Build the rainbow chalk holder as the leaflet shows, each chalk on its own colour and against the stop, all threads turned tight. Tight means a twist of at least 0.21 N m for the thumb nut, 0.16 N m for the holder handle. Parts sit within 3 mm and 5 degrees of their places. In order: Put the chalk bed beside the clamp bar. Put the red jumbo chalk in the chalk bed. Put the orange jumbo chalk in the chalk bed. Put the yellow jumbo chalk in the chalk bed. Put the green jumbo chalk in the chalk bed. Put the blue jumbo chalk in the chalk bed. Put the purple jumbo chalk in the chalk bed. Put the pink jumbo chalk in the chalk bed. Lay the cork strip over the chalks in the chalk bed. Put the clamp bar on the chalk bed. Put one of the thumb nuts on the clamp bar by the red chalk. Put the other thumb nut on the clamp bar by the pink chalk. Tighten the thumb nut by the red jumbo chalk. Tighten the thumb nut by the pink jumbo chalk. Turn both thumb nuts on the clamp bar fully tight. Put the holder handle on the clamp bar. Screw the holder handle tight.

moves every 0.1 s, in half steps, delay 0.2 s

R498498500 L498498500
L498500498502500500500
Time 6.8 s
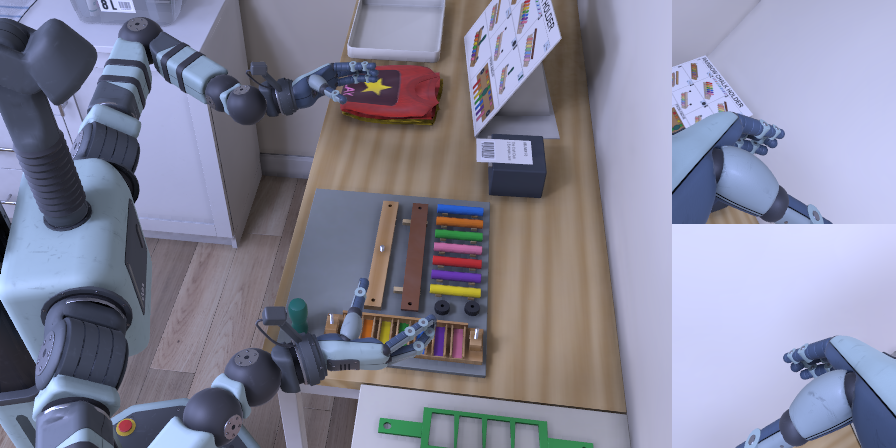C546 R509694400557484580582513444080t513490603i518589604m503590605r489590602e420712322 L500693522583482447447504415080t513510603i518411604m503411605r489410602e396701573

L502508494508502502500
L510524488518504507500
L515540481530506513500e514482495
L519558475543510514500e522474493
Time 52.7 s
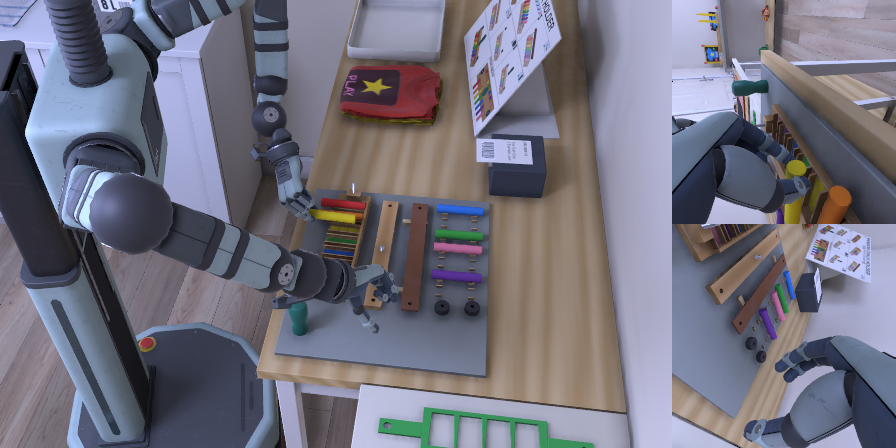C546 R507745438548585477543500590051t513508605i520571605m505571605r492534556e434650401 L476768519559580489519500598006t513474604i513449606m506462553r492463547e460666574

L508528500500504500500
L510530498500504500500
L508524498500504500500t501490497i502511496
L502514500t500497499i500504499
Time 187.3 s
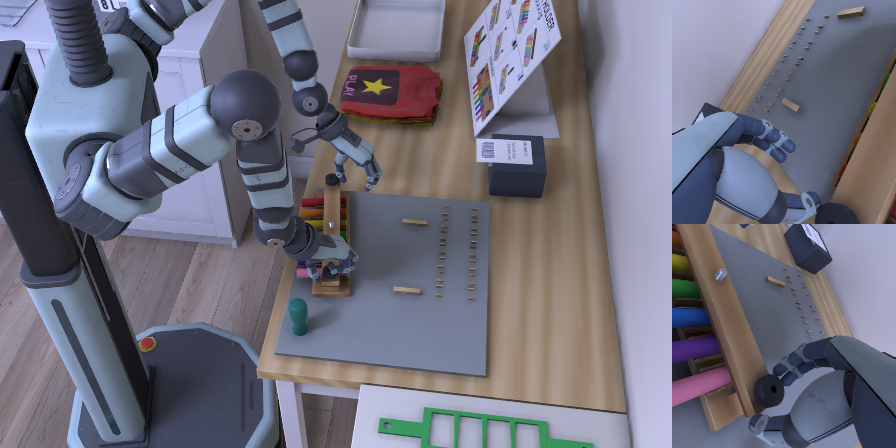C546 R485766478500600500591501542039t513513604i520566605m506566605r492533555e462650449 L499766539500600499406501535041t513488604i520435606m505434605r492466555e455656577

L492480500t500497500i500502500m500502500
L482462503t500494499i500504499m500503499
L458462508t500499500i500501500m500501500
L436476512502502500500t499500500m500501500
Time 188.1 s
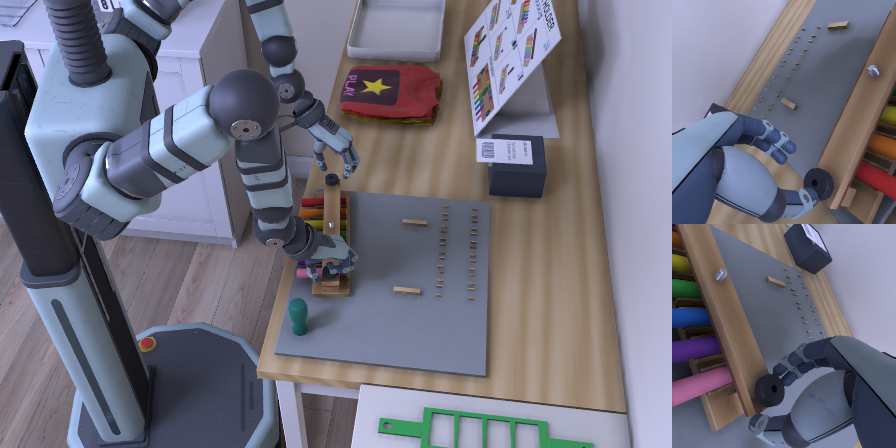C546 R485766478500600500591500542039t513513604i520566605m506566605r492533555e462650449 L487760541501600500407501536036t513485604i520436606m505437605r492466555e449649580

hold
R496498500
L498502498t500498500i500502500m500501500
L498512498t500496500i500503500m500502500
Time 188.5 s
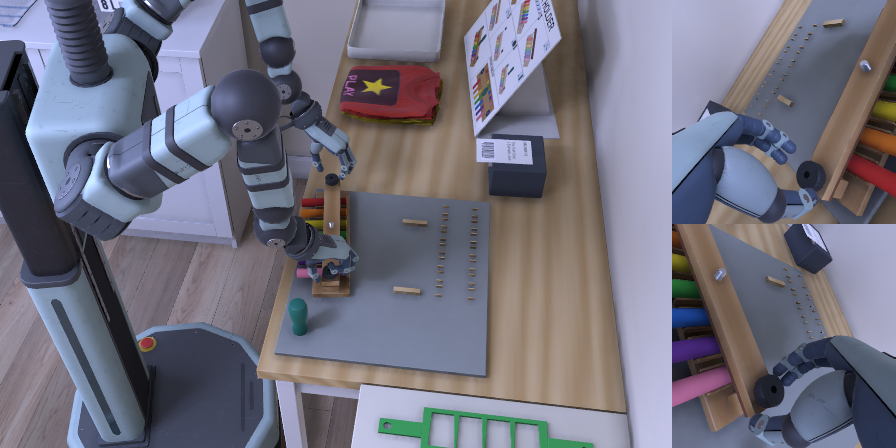C546 R485766478500600500591501542039t513513604i520566605m506566605r492533555e462650449 L486760541500600500407500536036t513485604i520436606m505437605r492466555e449649580

L498520498t501489498i499506499m500505499r500500498
L498522500t500498500i500502500m500501500r500500501
L500520500t500503500i500499500r500500501
Lt499505501
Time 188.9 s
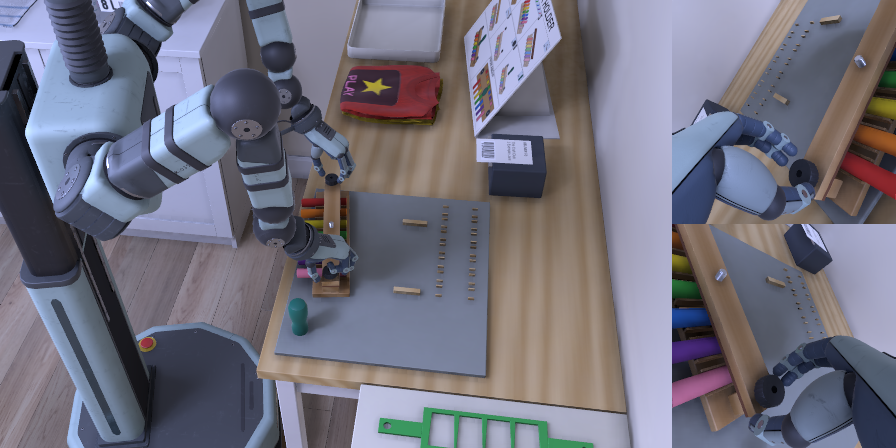C546 R485766478500600500591501542039t513513604i520566605m506566605r492533555e462650449 L486764541500600500407500536025t513478604i519441605m505440605r492466555e451652580

hold
hold
R498498504500504500500t500501500i500498500m500499500 L496500500
R500496508502506500500t500503500
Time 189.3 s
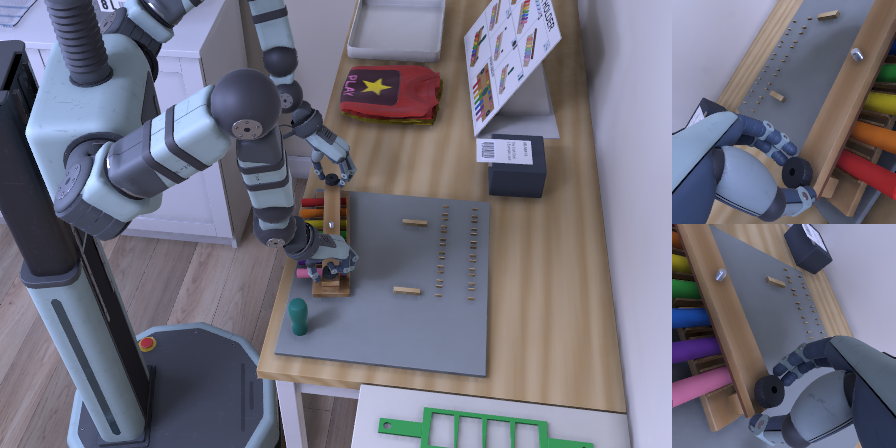C546 R485766478500600500591501542039t513513604i520566605m506566605r492533555e462650449 L487765541500600500407500536032t512483604i520439605m505439605r491466556e452654580

R500498508502496500500t501514498i499494499m499494499r500501499 L498500500
R498498504500484500500t500502500i500498500m500498500r500500501
R498500498500464500500t500508499i500495499m500495499r499500500
R498500498500452500500t499495501i501501501m500501501r500500501 L498498498
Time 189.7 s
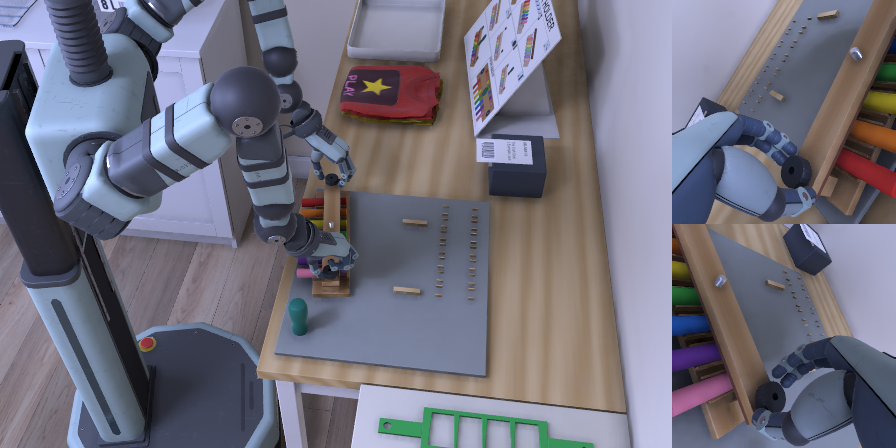C546 R485766479499600500590501545029t513520604i519561605m505562604r492534555e462650449 L487766541500600500407500536032t512483605i520439605m505439605r491466556e452654580

hold
R500498500500496498500
Rt500498500i500501500
R496498502500502500500
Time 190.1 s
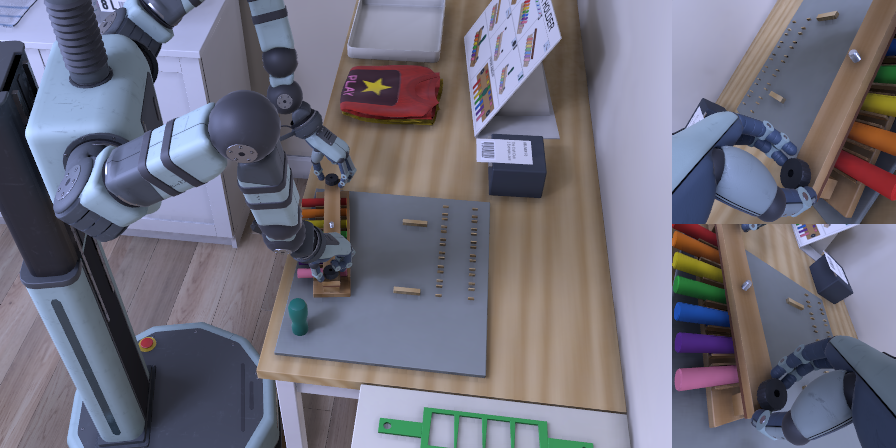C546 R485766479500600500579500562034t512516605i520562606m505562605r492534556e462651441 L487765541500600500407500536032t512483605i520439605m505439605r491466556e452654580

hold
hold
L500498500500502498500
Lt500497500i500502500m500501500
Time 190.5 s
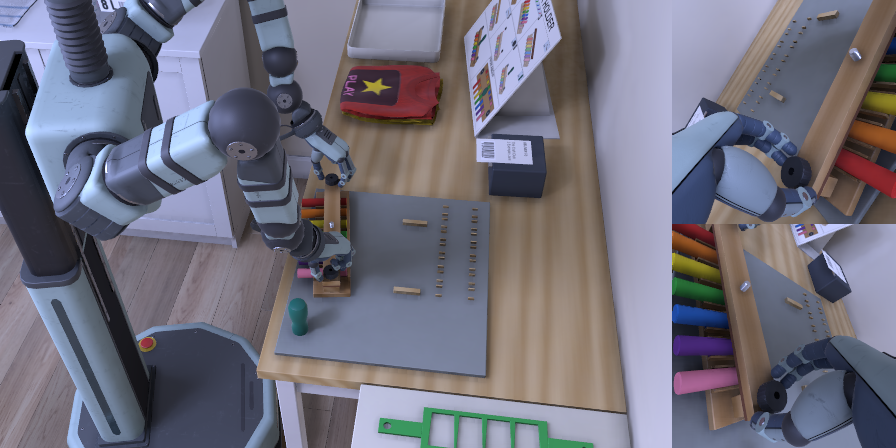C546 R485766479500600500579500561034t512516604i520563606m505563605r492534556e462651441 L487765541500600500407500536032t512483605i520439605m505439605r491466556e452654580

L498498502t500494500i500505500m500505500
Li500505500
Lt500497500i500505500m500505500
Lt500501500i500505500m500505500
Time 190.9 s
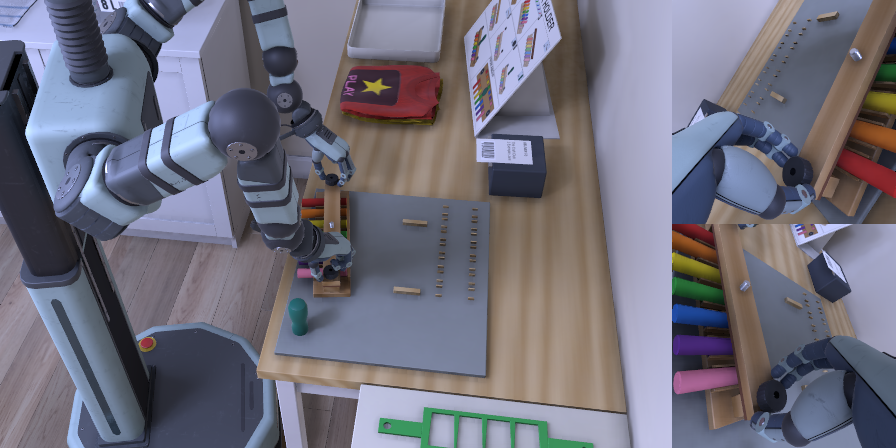C546 R485766479500600500579500561034t512516604i520563606m505563605r492534556e462651441 L487765541501600500407501537025t512480605i520443605m505443605r491466556e452654581

Li500501500m500505500
Lt501493498i500502499m500501499
Lt502483496i499505498m500503498r500500498
Lt502478494i499509498m500506497
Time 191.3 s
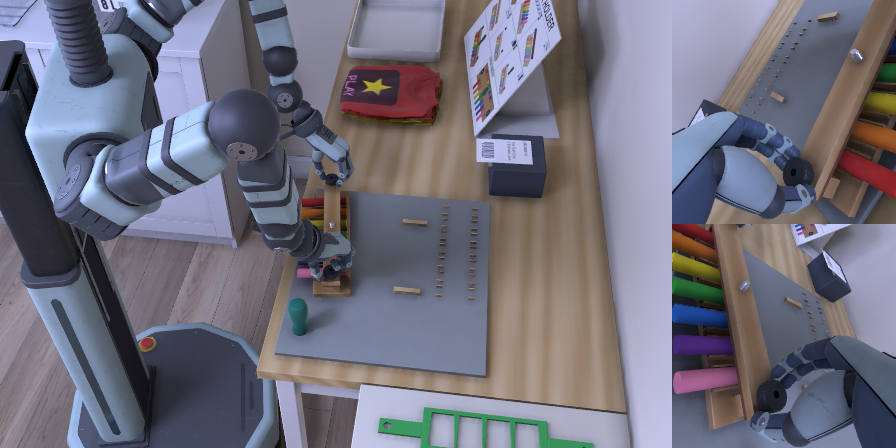C546 R485766479500600500579500561034t512516604i520563606m505563605r492534556e462651441 L487765541501600500407501537023t512481605i520444605m505446605r491466556e452654581

Lt502481495i499509498m500507497r500500497
Lt502481494i499510497m500509497
Li498510497r500500498
Lt502480494r500500498
Lr500500498
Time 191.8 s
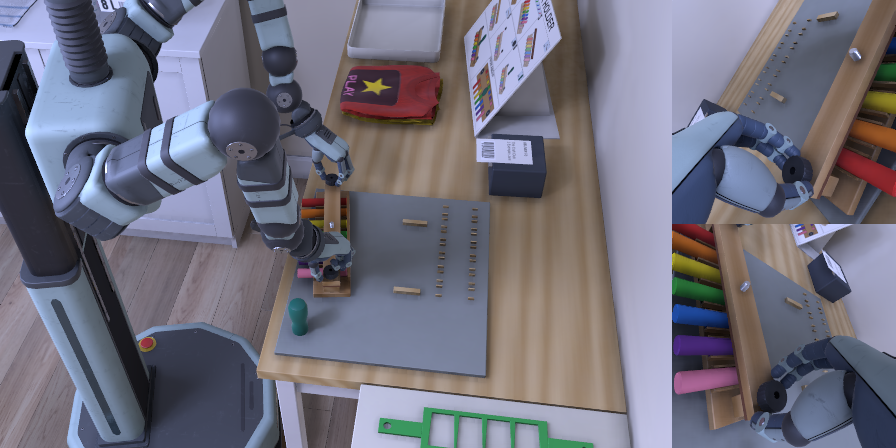C546 R485766479500600500579500561034t512516604i520563606m505563605r492534556e462651441 L487765541501600500407501537020t512478604i520445605m505445605r492466552e452654581

Lt502479493m500509496r500500498
R500500500 Li499510497r500500498
R502500500500502500500 Lt503478493r500499498
R502500500500504500500
R502500500
Lr500499499
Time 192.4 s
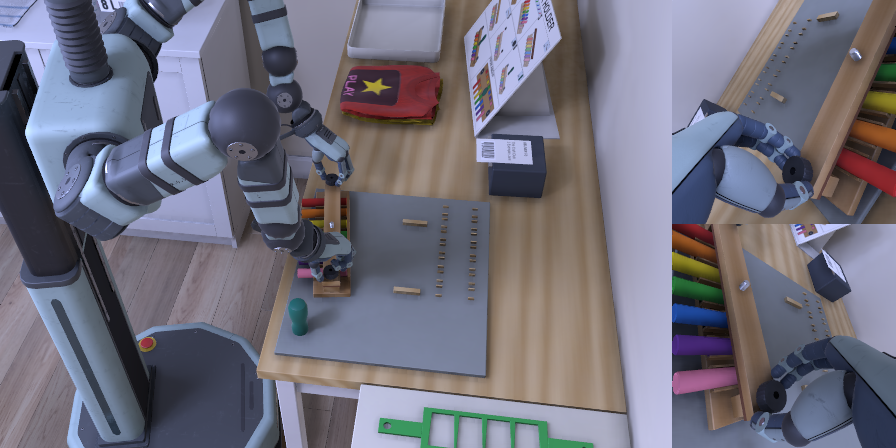C546 R485766479500600500580500560034t512516604i520563606m505563605r492534556e462651441 L487765541501600500407501537020t513478605i521445605m505446605r491466549e452654581

hold
Rt500502500i500497500m500498500
Rt500505500i500494500m500495500
Ri500494500m500495500
Rt500505500i500494500m500495500
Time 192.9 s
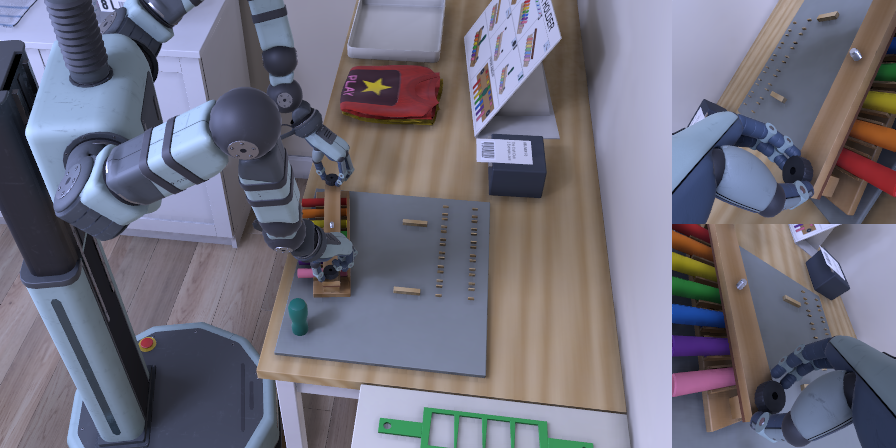C546 R486766479500600500580500559032t512517604i520561606m505561605r492534556e462651442 L487765541501600500407501537020t513478605i521445605m506446605r491464548e452654581

Rt500499500i500494500m500495500
Ri500494500m500495500
Ri499499500m500494500
Ri499500499m500494500
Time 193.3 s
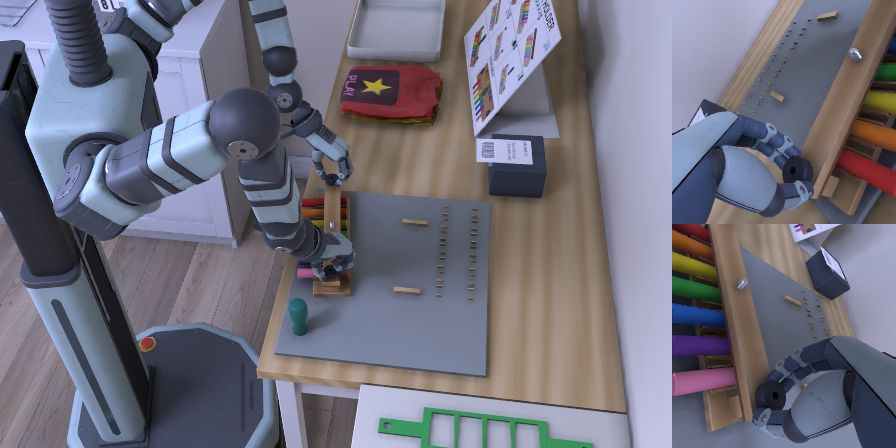C546 R486766479500600500580500559024t512517605i521554606m505554606r492534556e462651442 L487765541501600499407501537020t513478605i521445605m506446605r491464548e452654581

Rt501508498i499494498m500497498
Rt502521495i499487497m500493496r500500498
R496500498500502500500t502526492i498486496m499490494
R498500500500510500500r500500497
R498502500500518500500i497485495m499489495
R498500500500522500500t504524492r500500498
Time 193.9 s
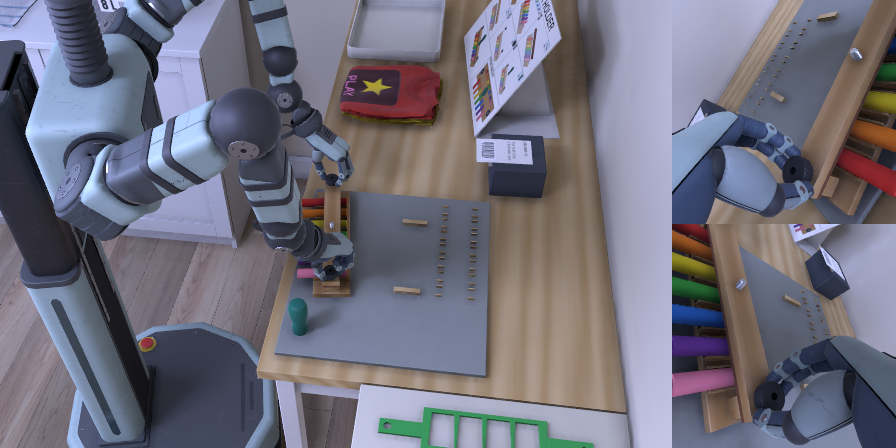C546 R486766479500600500581500558020t512520604i520553606m505552605r492534554e462651443 L487765541501600500407501537020t513478605i521445605m506445605r491464548e452654581

R498500498500524500500t505527491i498484494m500488495r500500498
R498500500500524500500t507530489i497483493m500486494r500500498
R498500500500522500500t508533487i496481492m500485493r500500498
R498500500500514500500t509533486r500500498
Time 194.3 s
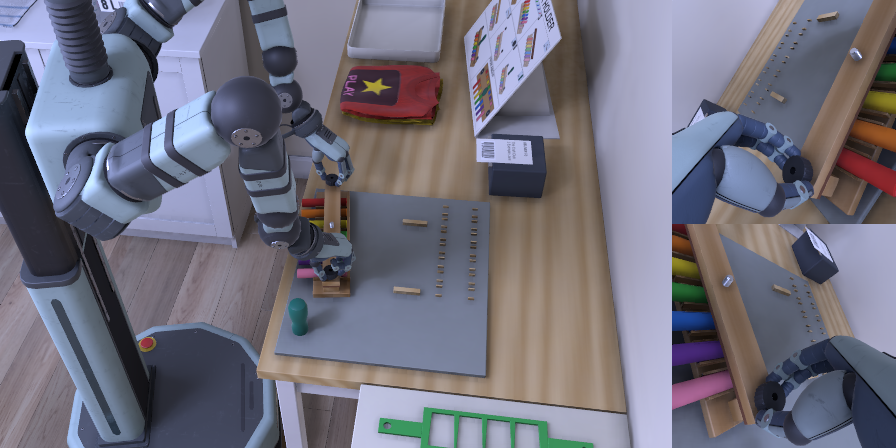C546 R486766479500600501590500544019t509520604i521552606m505551605r492534551e462650449 L487765541501600500407501537020t513478605i521445605m506445605r491464548e452654581

Rr500500498
Rt511533486r500501498
hold
R498500500500502500500
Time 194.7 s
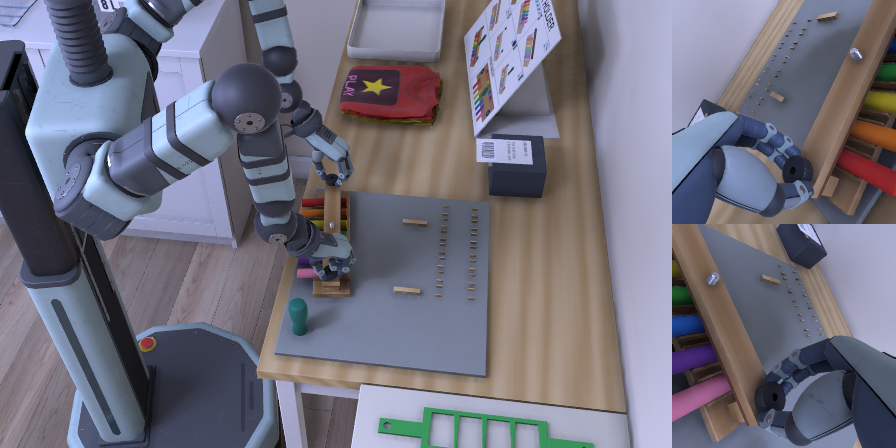C546 R486766479500600501593500536018t508521604i522551606m506551605r492535548e462650452 L487765541501600500407501537020t513478605i521445605m506445605r491464548e452654581

R498500500500510500500
R498500500500518500500t512533486r499501499
R498500500500520500500
R498500502500522500500t514533486i495481491m499485492 Li497511496r500499499
R498500502500522500500
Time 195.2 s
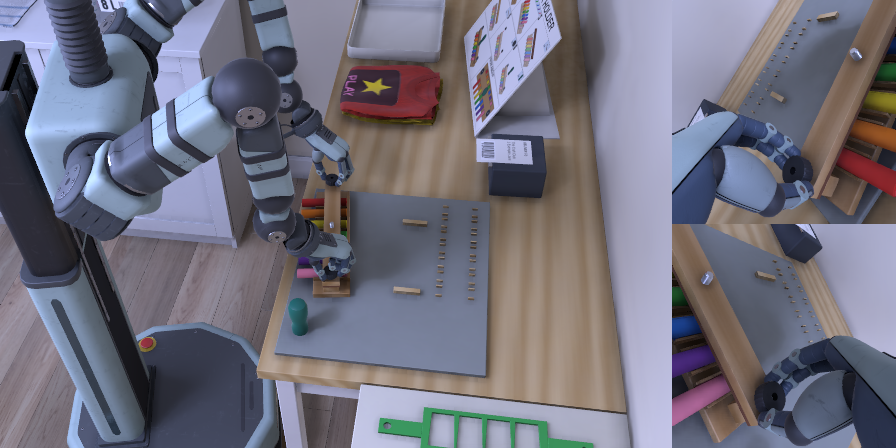C546 R486766479499600501596500529018t507521604i522551606m506551605r491536547e461649458 L487765541501600500407501537020t513478605i521445605m506445605r491464548e452654581

R498500502500522500500
R498500502500514500500t516533485i491482491
hold
Rt518534485
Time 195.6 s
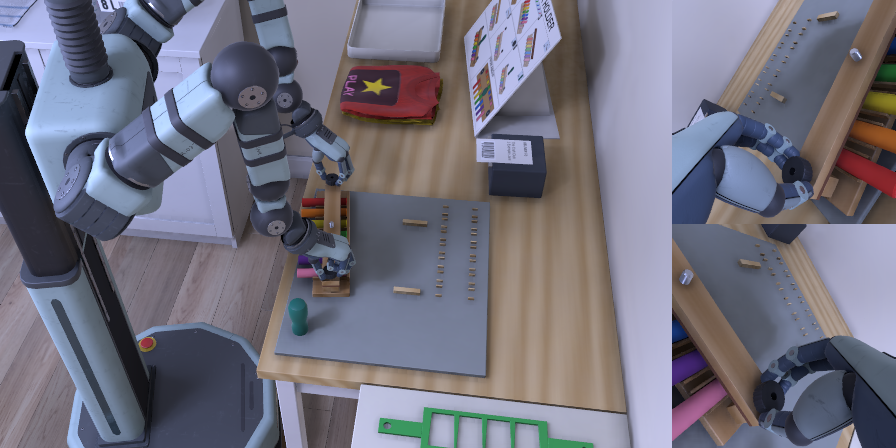C546 R486767479499600501599501514016t507521604i526548605m508551605r491536547e460649467 L487765541501600500407501537020t512478605i519445605m505445605r491463547e452654581

hold
R498498500500502500500t519535485i496481492
R498498502500510500500 Lt505478493i499510497
R498500504500516498500i500481492m497489494
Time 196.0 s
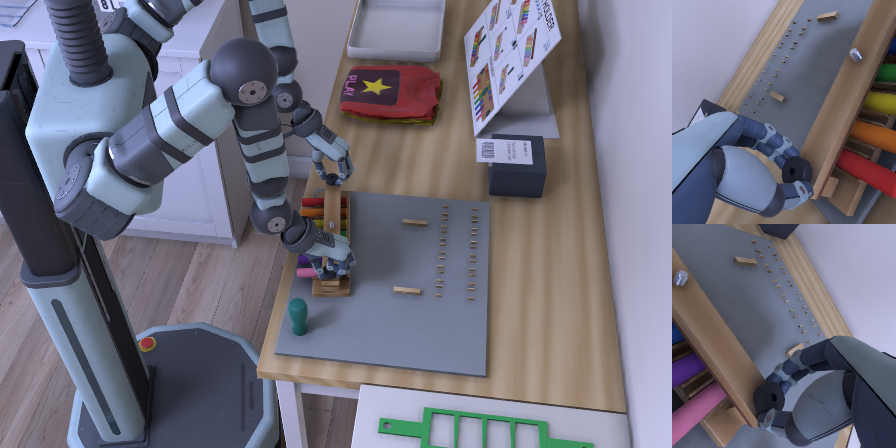C546 R486766479499600500599501513018t510520604i519551605m507549604r491536547e460649467 L487765542501600500407501537020t512478605i519445605m505445605r491463547e452654581

R498498510502512498500t511533485i503484494
Rt509531486i501481492m500497500
R500500512t507528487i496476489m500500501
hold
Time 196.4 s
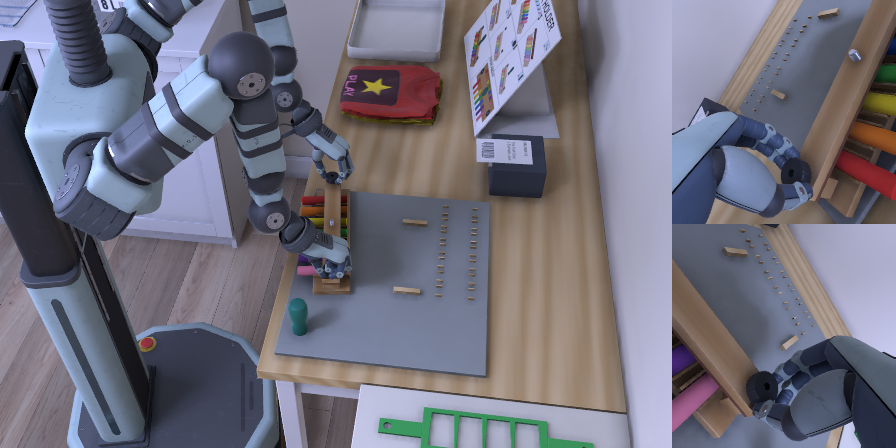C546 R486766478500600499600500506009t517524604i521554606m504538598r491536547e459649471 L487765543501600500407501536020t511479605i519447605m505445605r491463547e452654581

R498500510t506520493i495482493
R500500498502500500500t504507498i501493498
R500500488t502500500i504500500
R500500488t501500500i503501500m500501500
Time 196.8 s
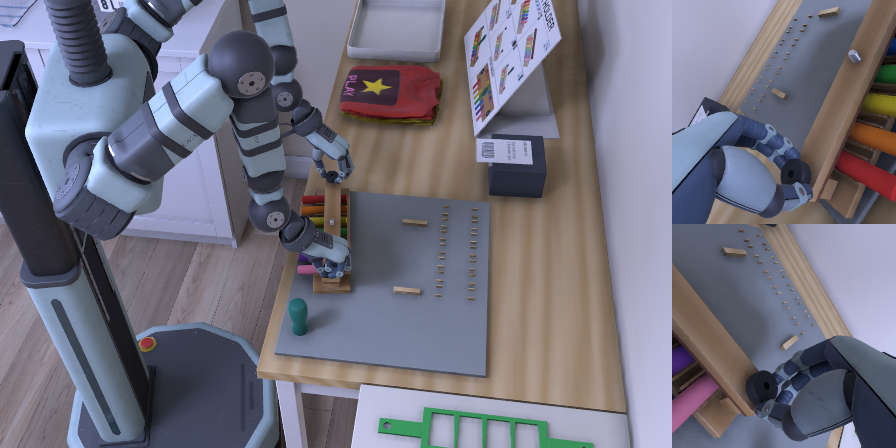C546 R486766478500600500600500505008t514525604i520553606m504538599r491536547e459649471 L487765543501600500407501536020t511479605i519447605m505446605r491463547e452654581

R498500496500498500500t501500500i502501500 Lt507477492i499508498
R498498510500486500500t501500500i501501500m500502500
R497498520500472500500t501498499i500503499m500503500
R497498516502466500500t501495500i500506499m501511503r500499502
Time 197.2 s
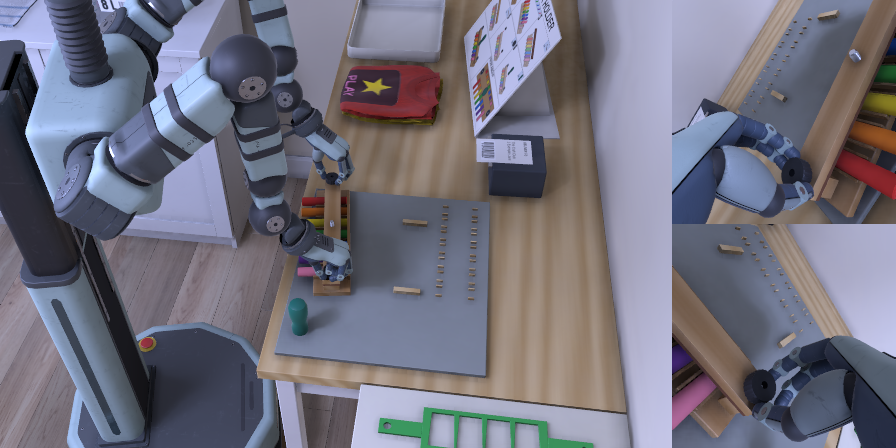C546 R486767477500600500600500507012t515522604i523555606m504539599r491536547e460649468 L487765542501600500407501537020t512478605i520446605m505445605r491463547e452654581

R498498508502464502500t501492500i499509499m501520505r501498505
R498498506502462500500t499490500i497510499m502528506r501498505
R498498508502462500500t498494500i498507499m502530505r500499505
R498500510502462500500t498499500i497503499m502528503r500500504
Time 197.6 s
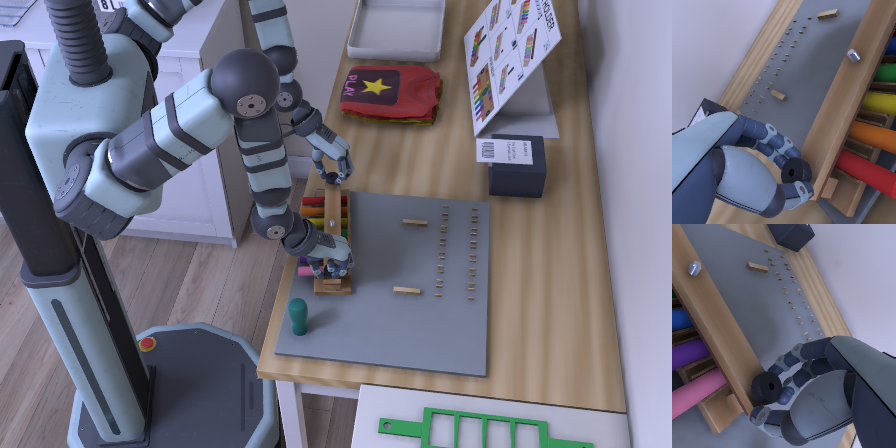C546 R486766478499600499595501531028t515515604i523564605m505548600r492534550e462649454 L487765542501600500407501537020t512478605i520446605m505445605r491463547e452654581

R498500500500464500500i498499501m500506501
R498498498502478500500i499497501m499494501
R498498498502492500500m499491500r500500501
L498498500500500500500
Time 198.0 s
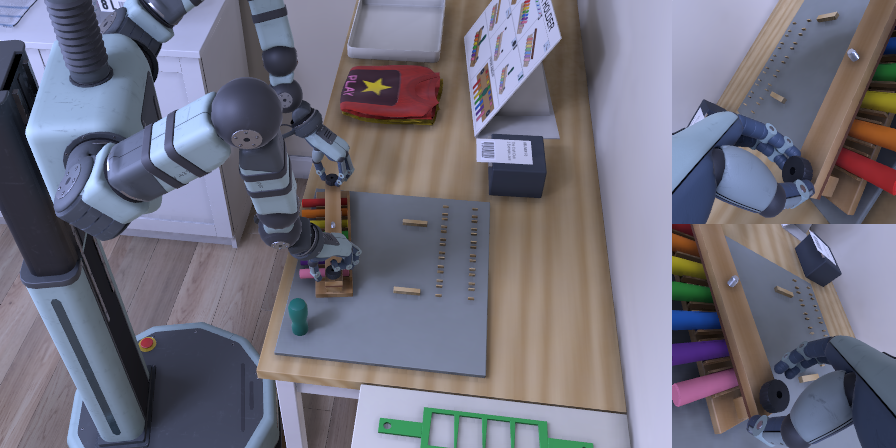C546 R486766479499600500584501555046t513512604i520568605m506574605r492534555e462651443 L487765541501600500407501537020t514478604i520445605m505445605r491463547e452654581

Rm500497500
Lt503478493i498510497m499510496
R500498500t500501500i500498500
R504498500m500499500 Lt503479493m499509496
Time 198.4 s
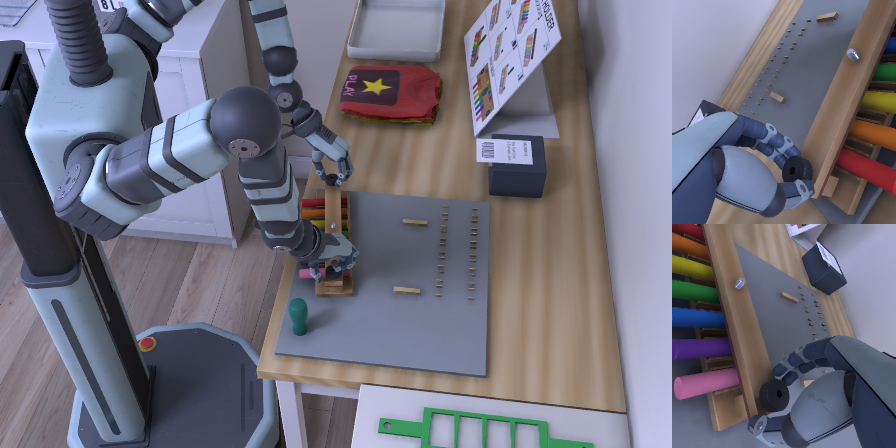C546 R486766479499600501583500556041t513512604i520566606m505566605r492534555e462651442 L487765541500600499407501537020t514478604i521445606m505445605r491463547e452654581

R506498500t500507499i500496499m500496499r500500499
R504498500t500502501i500499500m500498500r499500500 Lt504480494i498509497
Rt500506500i500497500m500497500r500500499
Rt500498500i500501500m500501500r500500501
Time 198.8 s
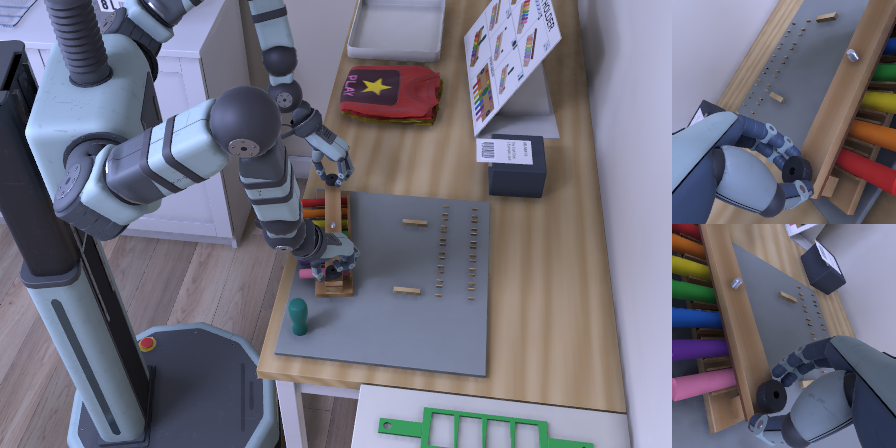C546 R487766479499600501583500556034t513516604i520563605m505563605r492534555e462651442 L487765541500600499407501537020t513478604i520445605m504445605r491463547e452654581

Rt499500500i500499500m500499500
Rt500503500i500496500m500496500 Lt504481494m501508497
Rt500508500i500492500m500492500
Rt500509500i500495500m500495500
Rt500499500i500495500m500495500
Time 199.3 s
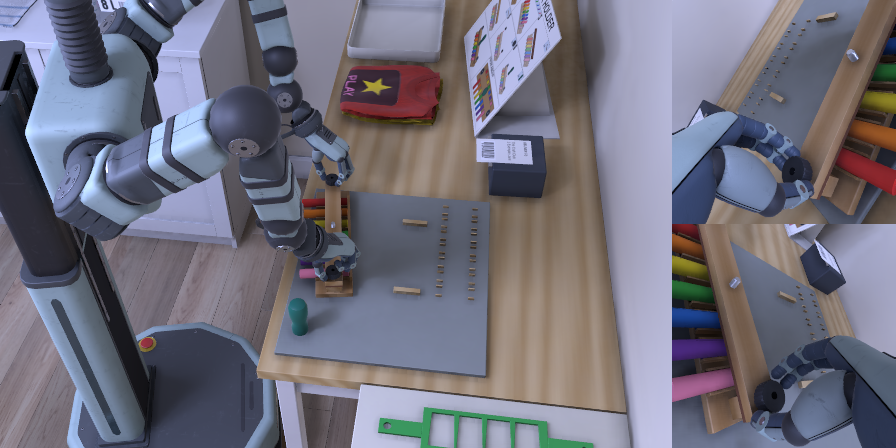C546 R487766479499600501583500556029t513518604i520560605m505560605r491534556e462651442 L487765541500600500407501537020t513478605i520445605m505445605r491463547e452654581

Rt500501500i500499500m500499500
Rt501508498i500496499m500497499r500500499
Rt502517496i499494498m500495498r500500497
Rt502520494i499491497m500493497
Rr500500497
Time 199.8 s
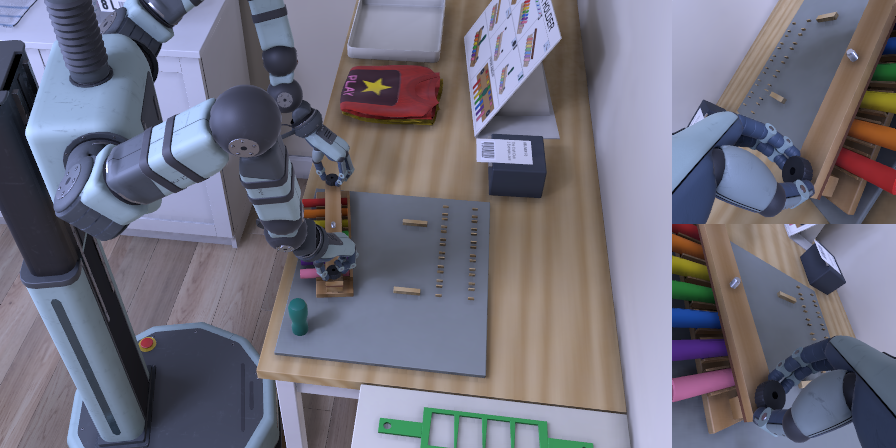C546 R487766479499600501583500556022t512521604i520556605m505555605r491534555e462651442 L487765541501600500407501537020t513478605i520445605m505445605r491463547e452654581

Rt502519494i499490497m499492497 L500498500
R502498500r500500498 L506498498500502500500
R506498498500502500500r500500498 L512498496
R510498496498506500500r500500498 L520498493500504500500t502481494
R512498494500506500500 L526498493500506500500
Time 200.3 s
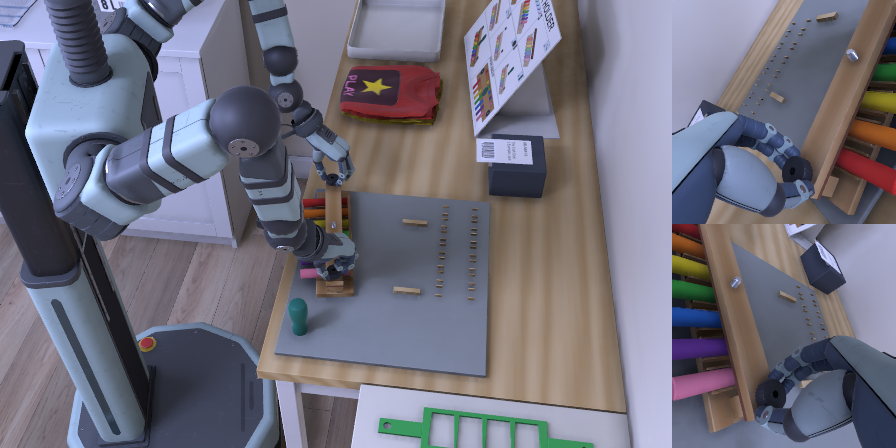C546 R487766479499600501583500556020t512522604i520555605m505555605r491534551e462651442 L488765541500600500408501538020t513478605i520445605m505445605r491463547e452654580

R516498493500506498500t503519494r500501498 L532498491500506500500
R516498491500508498500 L532498491500508500500
R516498493500508500500 L532498491500508500500
R514498493500506500500r500501498 L528498493500506500500
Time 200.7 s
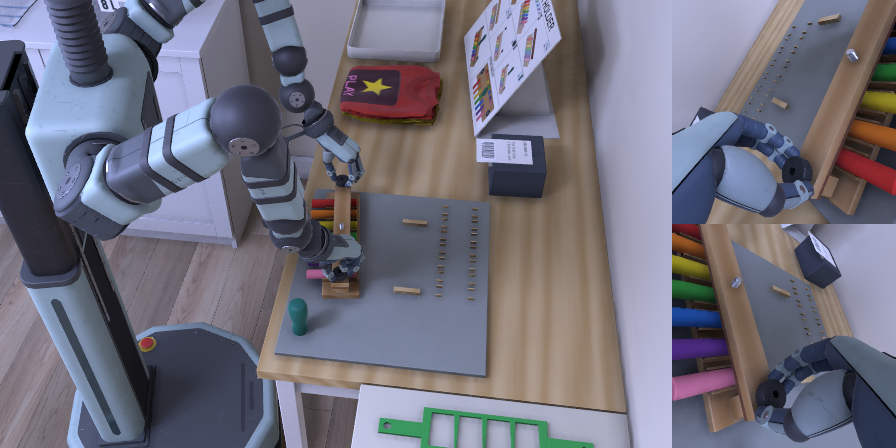C546 R491766477500600500586500552020t512522604i520555605m505555605r491534549e462651443 L494765540500600500409500542020t513478605i520445605m505445605r491463547e453655579

R510498496500506500500 L522498493500504498500
R506498496 L514498495500504498500
R502498500 L506498498
R500498500
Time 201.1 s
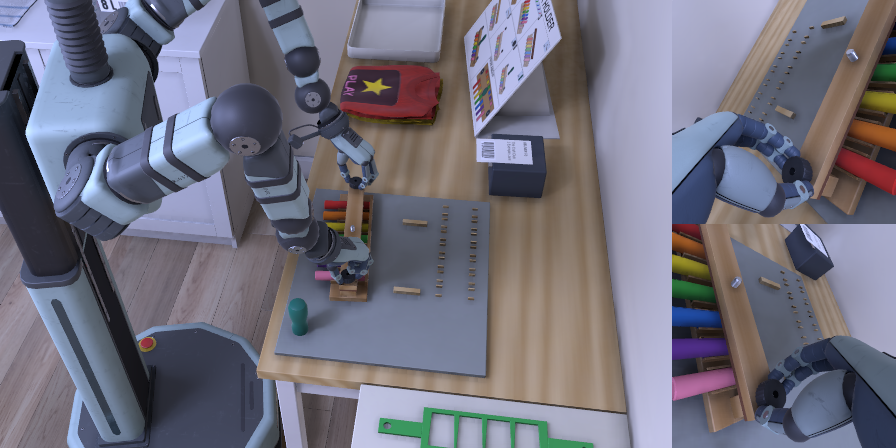C546 R494766476499600500588501547020t512522604i520555605m505555605r491536547e462651443 L500765538501600500411501546020t513478605i520445605m505445605r491463547e454657578

hold
hold
R500500502500510500500t504527489i497486495m500489495
R500500502500520500500t505532486i497483494m500486494
R498500502500524500500r500501500
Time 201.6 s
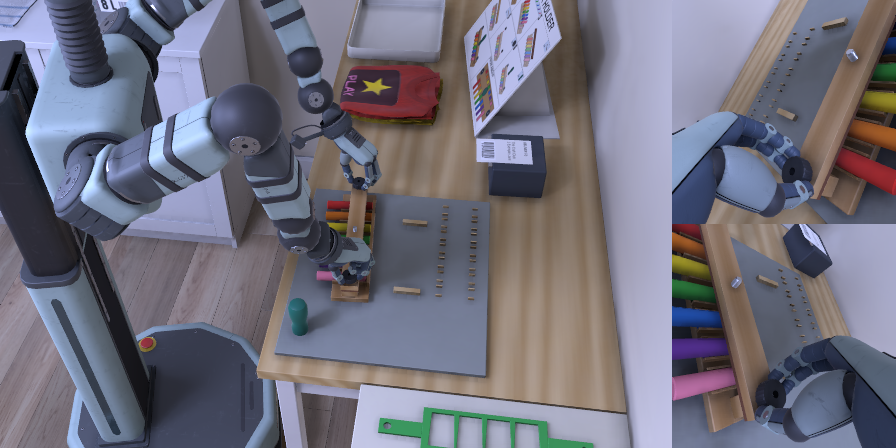C546 R494766476499600500589500546020t512522604i520555605m505554605r491536547e462651444 L500765538501600500412501547020t513478605i520445605m505445605r491463547e455657578

R498500502500522498500t507532486
R498500502500514498500
hold
Rt510533485
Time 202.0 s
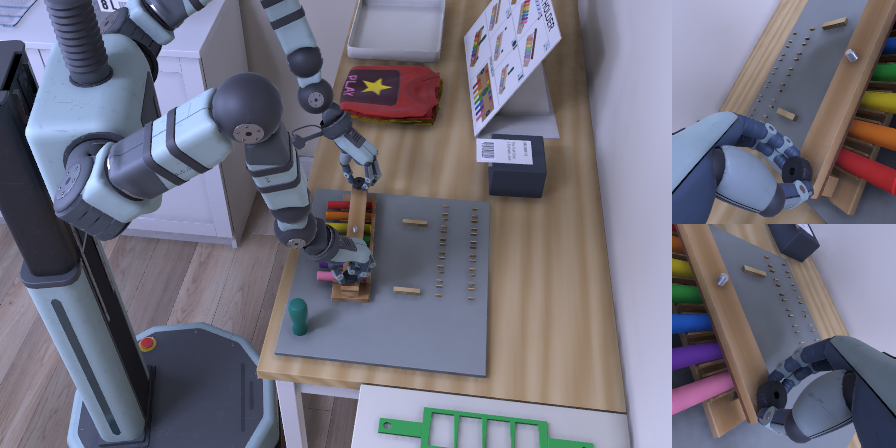C546 R494766476500600500595500532019t509522604i520554605m505555605r491536547e463650450 L500765538501600500412501547020t513478604i520445605m505445605r491463547e455657578

hold
R500500500500502500500
R500500502500510500500
R500498502500516500500
R500498502500514500500t511532486
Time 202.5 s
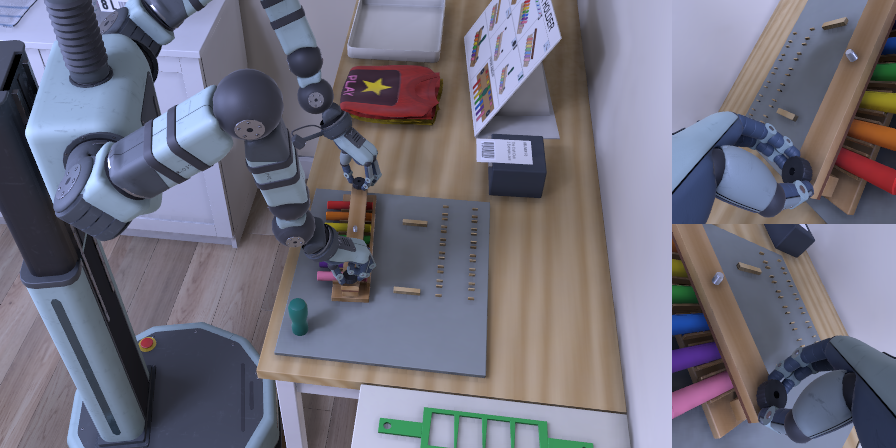C546 R494766476500600500595500530019t509523604i520554605m505554605r491537547e462650451 L500765538501600500412501547020t513478604i520445605m505445605r491463547e455657578

hold
Rt513533485i497484494m499485493
hold
hold
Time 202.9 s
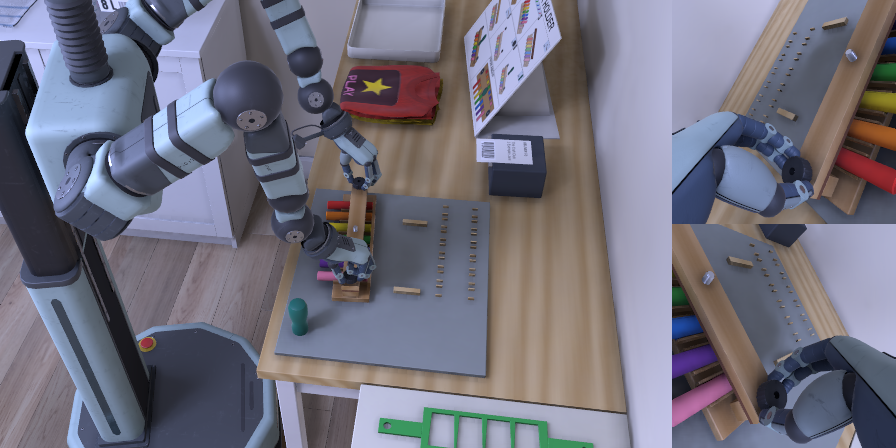C546 R494766476500600500597500523019t508523604i520554605m505554605r491537547e462650454 L500765538501600500412501547020t513478604i520445605m505445605r491463547e454657578

R498500500500508500500
R498500500500516500500
Rt514533485i497483494m501487494
hold
